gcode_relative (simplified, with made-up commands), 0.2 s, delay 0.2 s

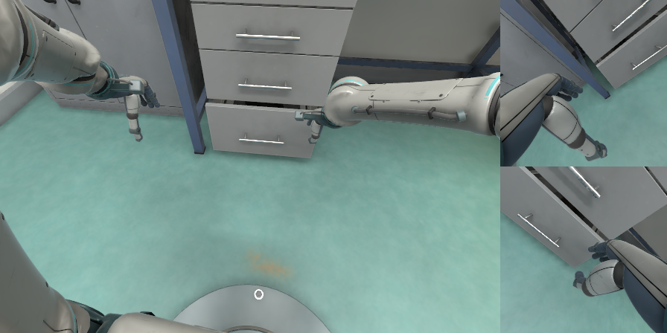R 619 -77 308, -8 -1 -100, 99 10 -8, 55, tips 23 51 116, 23 121 110, 4 120 119, -14 120 112, -31 109 93. L 497 335 427, 0 0 -100, -99 -12 0, 93, tips 15 10 122, 21 -103 119, 4 -105 123, -13 -106 119, -28 -102 98. Camera 124 14 785, 61 12 -79, 19 -98 0

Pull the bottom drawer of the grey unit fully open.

T1 G91 G1 X11.1 Y38.8 Z-18.2 A-0.4 B1.7 C-0.5 S54.6
T1 M100 (thumb) -3.9 -0.2 0.2
